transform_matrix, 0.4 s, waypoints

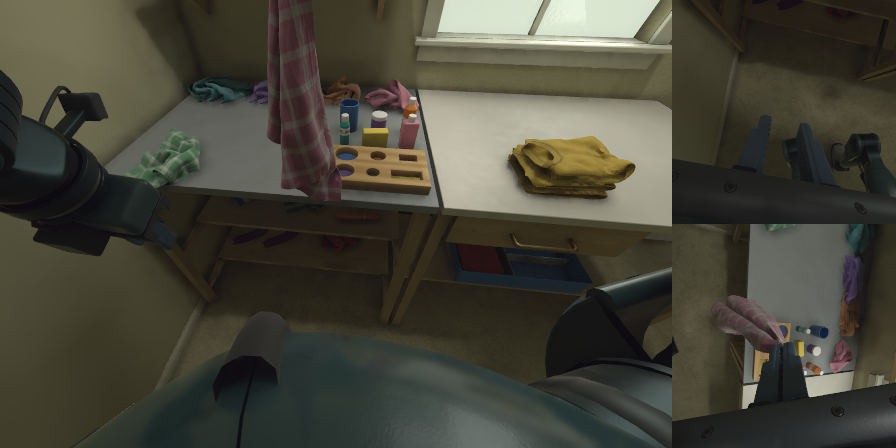R 505 -76 1298, 46 9 -88, 89 -1 46, 1. L 362 162 969, 34 0 -94, -33 -94 -12, 28. Base. Head -14 48. Camera 106 -18 1228, 64 -16 -75, -24 -97 0
right matrix: -0.031 0.889 0.457 0.505 0.996 -0.013 0.092 -0.076 0.088 0.457 -0.885 1.298; gripper: 0.001
left matrix: 0.882 -0.329 0.338 0.362 -0.350 -0.937 0.000 0.162 0.317 -0.118 -0.941 0.969; gripper: 0.028
base: 0.000 0.000 0.000
head: -0.241 0.846

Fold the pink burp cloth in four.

right matrix: -0.038 0.890 0.455 0.505 0.996 -0.004 0.091 -0.077 0.083 0.457 -0.886 1.298; gripper: 0.000
left matrix: 0.879 -0.336 0.339 0.363 -0.356 -0.934 -0.003 0.162 0.318 -0.118 -0.941 0.969
base: -0.011 -0.053 -0.035
head: -0.234 0.845
